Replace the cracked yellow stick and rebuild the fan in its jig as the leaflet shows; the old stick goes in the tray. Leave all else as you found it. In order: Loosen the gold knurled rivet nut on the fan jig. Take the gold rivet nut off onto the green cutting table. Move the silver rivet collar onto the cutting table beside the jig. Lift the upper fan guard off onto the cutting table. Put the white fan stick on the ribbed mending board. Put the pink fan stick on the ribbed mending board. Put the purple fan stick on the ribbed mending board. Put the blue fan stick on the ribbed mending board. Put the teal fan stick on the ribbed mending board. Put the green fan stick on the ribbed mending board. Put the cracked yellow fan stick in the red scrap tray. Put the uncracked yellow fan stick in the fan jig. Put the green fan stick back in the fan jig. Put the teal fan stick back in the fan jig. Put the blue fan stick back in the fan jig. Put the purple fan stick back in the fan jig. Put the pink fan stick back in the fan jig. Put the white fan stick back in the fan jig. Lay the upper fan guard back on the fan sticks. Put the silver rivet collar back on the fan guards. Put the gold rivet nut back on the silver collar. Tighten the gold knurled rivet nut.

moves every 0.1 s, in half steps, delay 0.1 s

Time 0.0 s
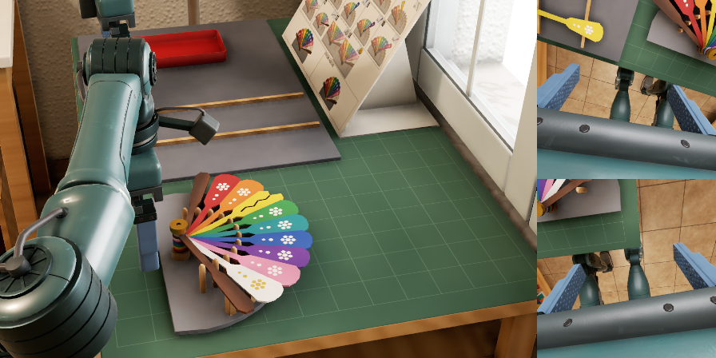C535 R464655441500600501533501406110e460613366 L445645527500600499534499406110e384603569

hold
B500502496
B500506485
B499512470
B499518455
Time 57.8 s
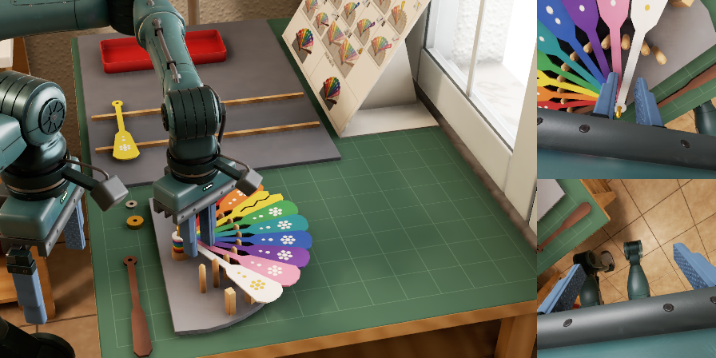C535 R445655420500600501485501401110e406613357 L477689475500600500434500425022e451628545

L500502500
L500502500500500500478
hold
L500502500
hold
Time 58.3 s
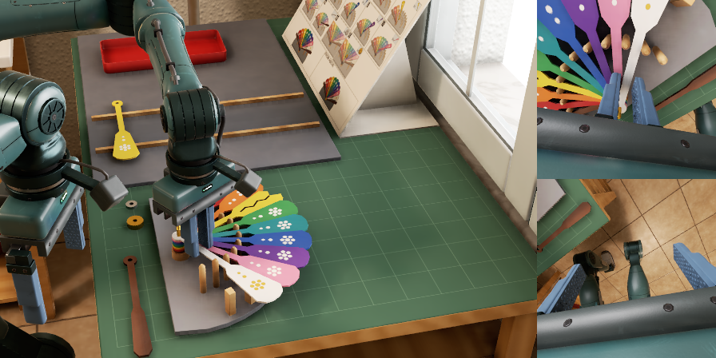C535 R445655420500600501485501401110e406613357 L477689475500600500434500425012e451628546

hold
hold
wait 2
L500488500
L500468500
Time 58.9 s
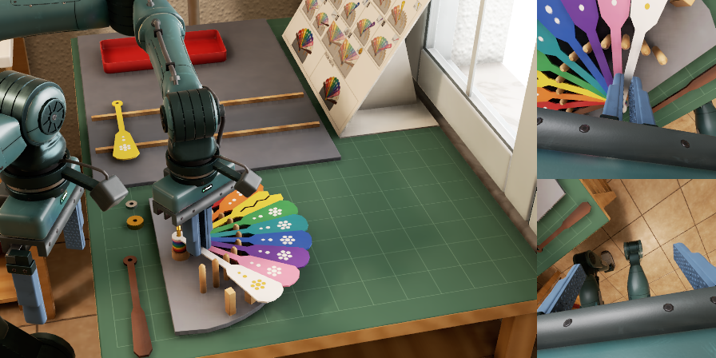C535 R445655420500600501485501401110e406613357 L477689475500600500434500425009e451628546

L500444506
L496432516500502500500
L489444534500506500500e487468535
L483468557500510500500
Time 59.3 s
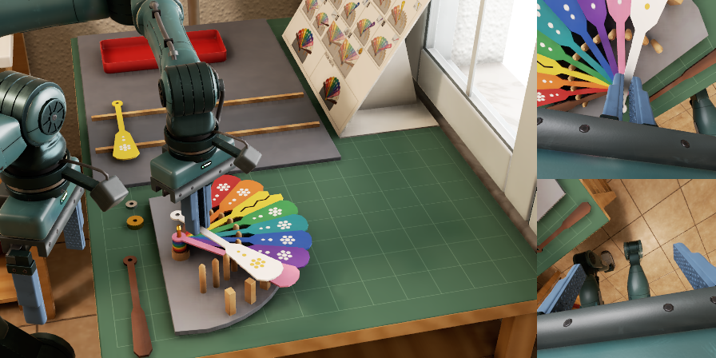C535 R445655420500600501485501401110e406613357 L476677478500600499432500426009e449622550

L475492579501512501500
L471506595501514501500
L468512601499516501500
L467512602500516503500
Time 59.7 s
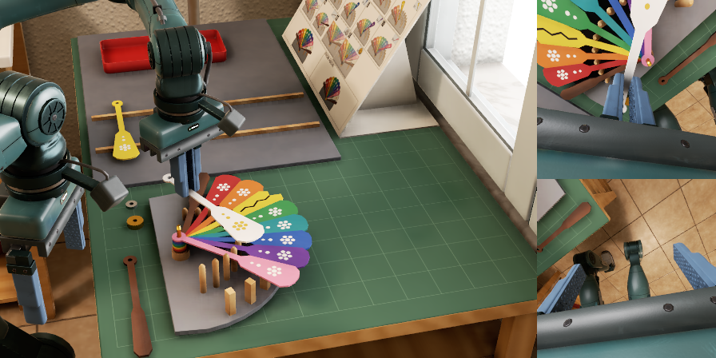C535 R445655420500600501485501401110e406613357 L471676496501600500426500433009e441623569

L467512602501516501500e438506585
L468512601501516501500
L468510603500518500500
L468512603500518500500
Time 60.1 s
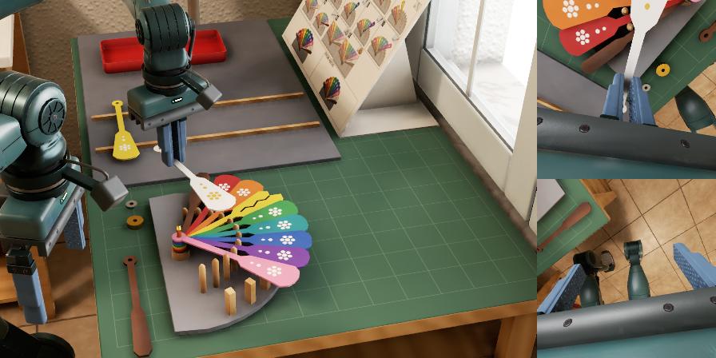C535 R445655420500600501485501401110e406613357 L464678516500600500419500442009e430625583

L468512601501516501500
L468510601501516501500
L468510601501516501500
L468512603501516501500
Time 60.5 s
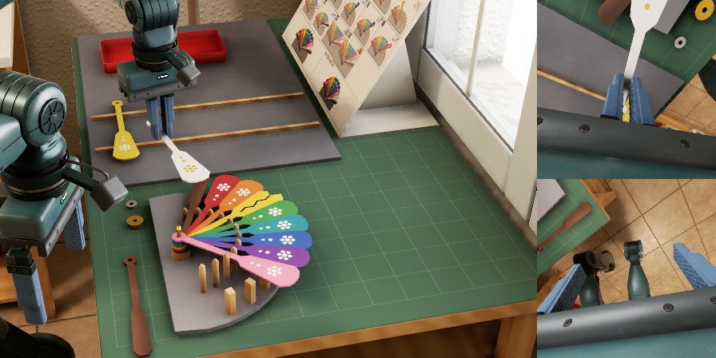C535 R445655420500600501485501401110e406613357 L457681541500600499411500454009e405629600

L468512603501516501500
L468510603500516500500
L468510601500516500500
L469514599501516501500e415510509
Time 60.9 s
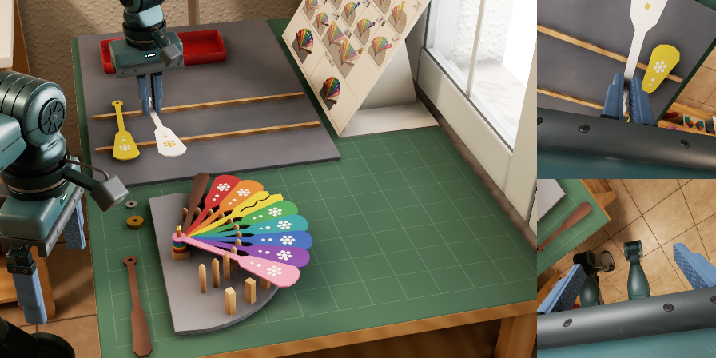C535 R445655420500600501485501401110e406613357 L450683564500600499406500466009e384631606

L474522584503514500500e434510502
L479532564500512500500e452508500
L489544537e476504499
L496554513
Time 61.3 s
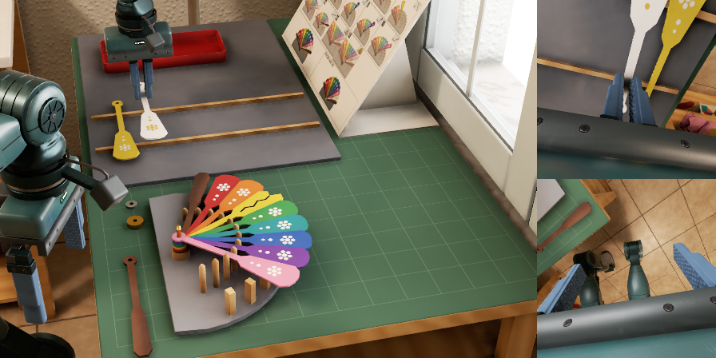C535 R445655420500600501485501401110e406613357 L444689581500600499403500475009e373633606

L500544503
L500526500
L500512500
hold
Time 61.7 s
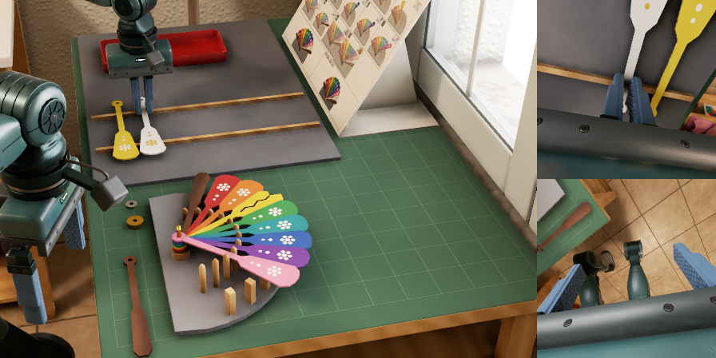C535 R445655420500600501485501401110e406613357 L444697581500600499403500475009e374632606

hold
L499502499500502500513
hold
hold
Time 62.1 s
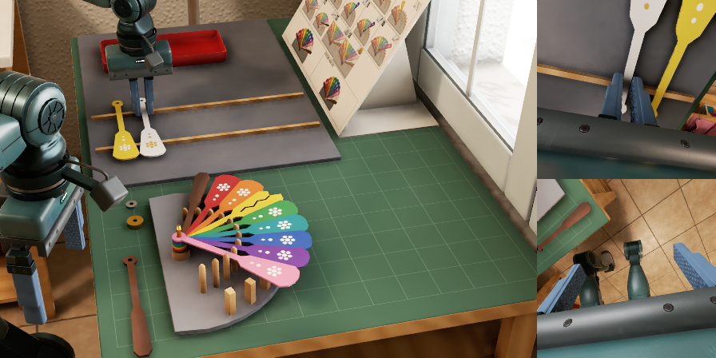C535 R445655420500600501485501401110e406613357 L444697581500600500403500476020e374632606

hold
L500500500
L500488500
L501472499500498500500
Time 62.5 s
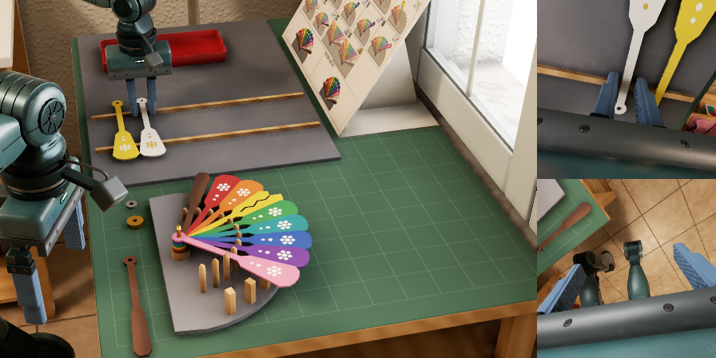C535 R445655420500600501485501401110e406613357 L444696581500600500403500476022e373632606

L506452486500496500500
L511442472500494500500
L518454448500488500500
L526472425500482500500
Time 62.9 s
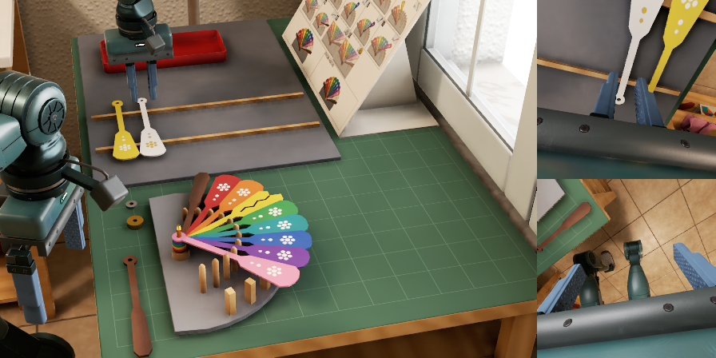C535 R445655420500600501485501401110e406613357 L446686575501600500405500470022e378632606

L531484409500478500500
L533488401500478500500
L533488401500478500500
L533488401500476500500
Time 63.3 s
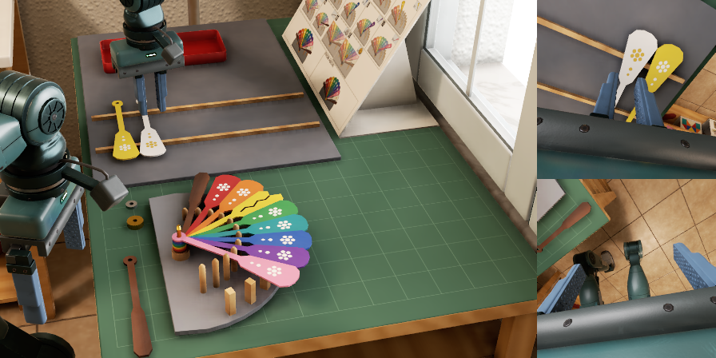C535 R445655420500600501485501401110e406612357 L453683554500600500411500455022e396630603

L532488399500476500500
Re500502500 L533490398499476499500e595482456
L535490399497476500500
L535488402499476499500
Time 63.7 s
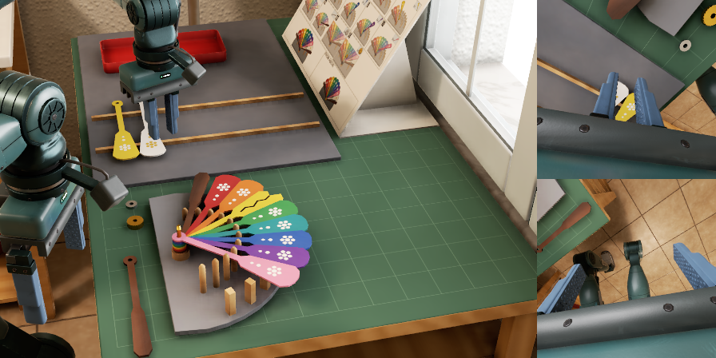C535 R445655420500600501485501401110e406613357 L460681534500600500419500441022e413628596

L533488401500476500500
L533488401500478500500
L535488399499478499500e570486423
L535490399499476499500e563486419
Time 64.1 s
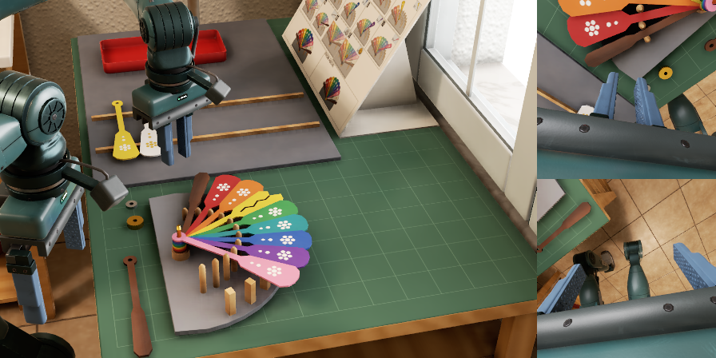C535 R445655420500600501485501401110e406613357 L468677510500600500432500427022e435624577

L533488401499476499500e556486415
L533488401499478499500e550490409
L532492405499478499500e541490414
L528500415499480499500
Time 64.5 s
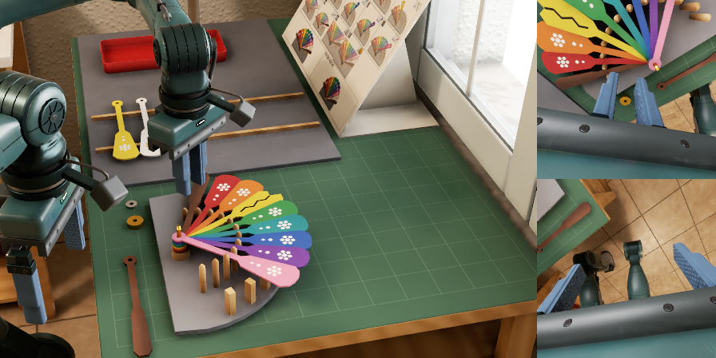C535 R445655420500600501485501401110e406613357 L475675488499600500446500416022e447622557

L522518435499486499500
L515538459499492499500
L507544482500496500500
L501534493500498500500
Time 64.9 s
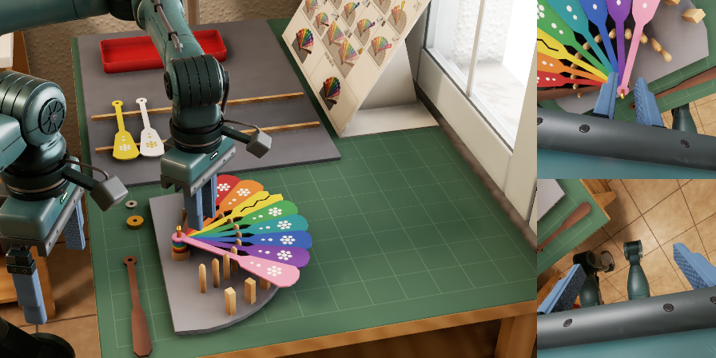C535 R445655420500600501485501401110e406613357 L478682478499600500453500412022e450625547

L501520499
hold
hold
hold
L499514501
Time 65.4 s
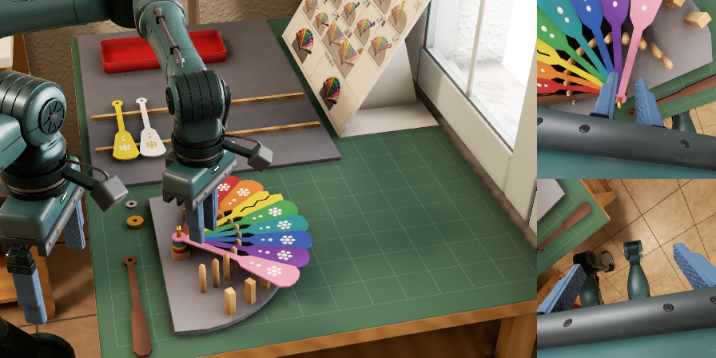C535 R445655420500600501485501401110e406613357 L479684477500600500453500411022e450626547

L500528500
L500530500
L500524500
hold
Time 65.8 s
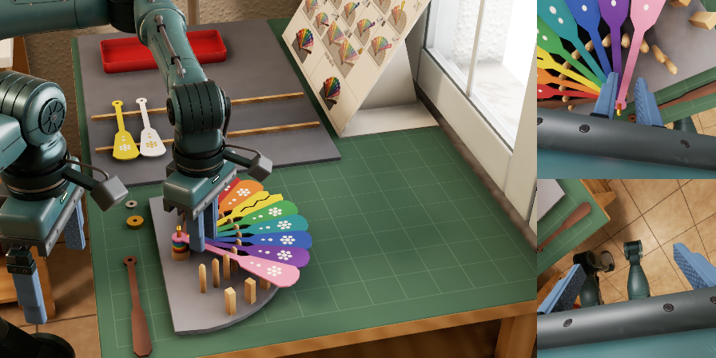C535 R445655420500600501485501401110e406613357 L479689477500600500454500411022e451628547

L500504500
L500502500500500500478
hold
hold
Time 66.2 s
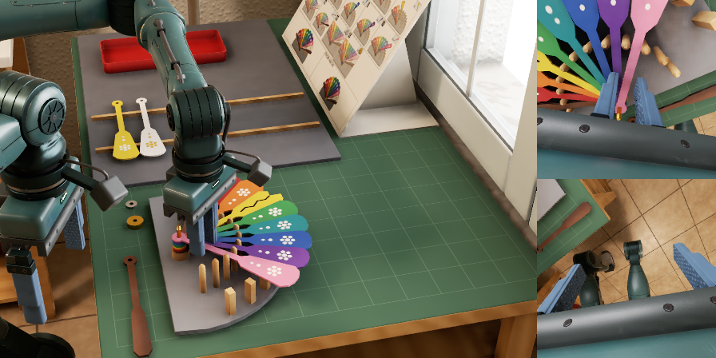C535 R445655420500600501485501401110e406613357 L479690477500600500454500411017e451629547

L499502499500500500500
L499500499
L501488499
L500468500
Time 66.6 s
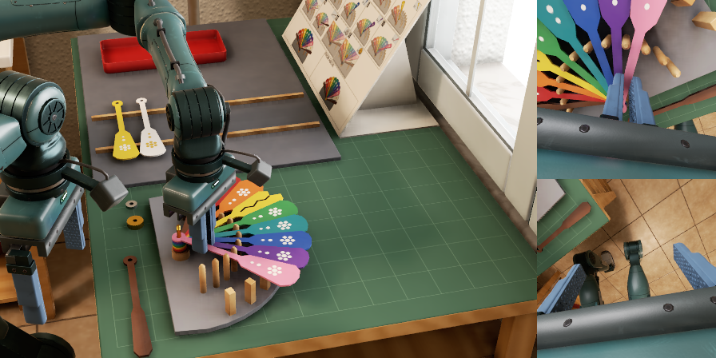C535 R445655420500600501485501401110e406613357 L479690477500600500454500411009e451629547

L499442504e496464507
L499430513500502500500
L495444531500506500500
L489466554500512500500
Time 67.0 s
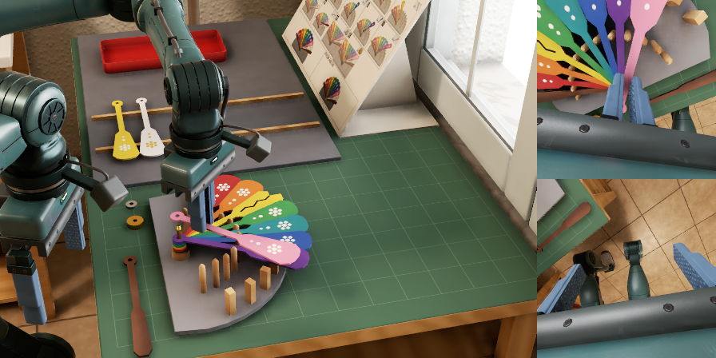C535 R445655420500600501485501401110e406613357 L478677479500600500452500412009e449622550

L483488576500518500500
L479504595501522501500
L478512605501522501500
L477514603501522501500
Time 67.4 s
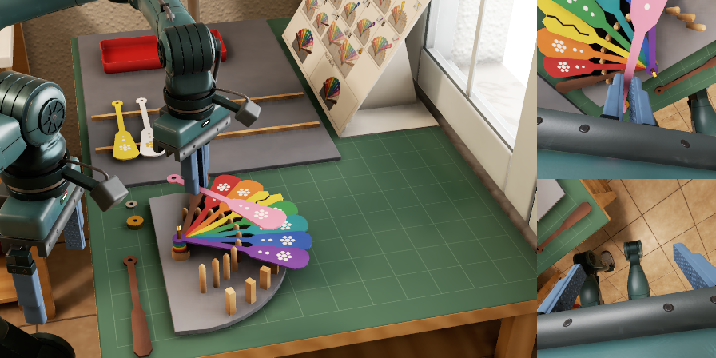C535 R445655420500600501485501401110e406613357 L474676497501600500440500420009e441623569

L477512603501524501500e442506581
L478512605501524501500e435502577
L479512603500524500500
L477510603500524500500
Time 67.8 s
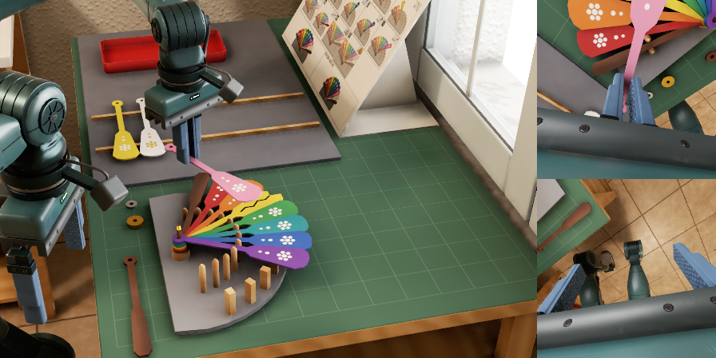C535 R445655420500600501485501401110e406613357 L470678518500600500428500430009e431624582

L477510603501522501500
L478512602501522501500
L478512605501524501500
L477512606501524501500
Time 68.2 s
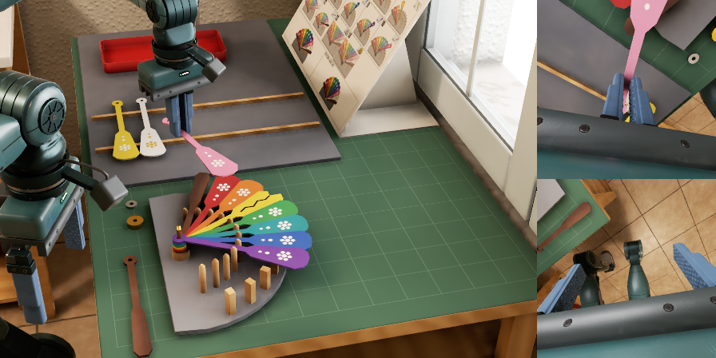C535 R445655420500600501485501401110e406613357 L465681543501600500416500446009e409629598

L477512606501524501500
L478512605500524500500
L479510603500524500500
L479512601501522501500
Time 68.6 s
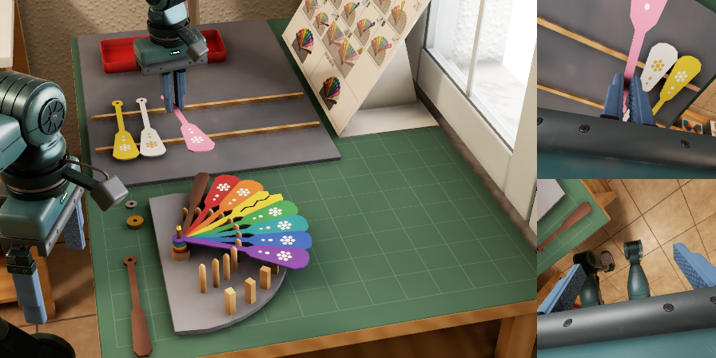C535 R445655420500600501485501401110e406613357 L460684566500600499408500462009e392631604

L481522588501520501500
L486532565500516500500
L492546537
L497554514501504499500
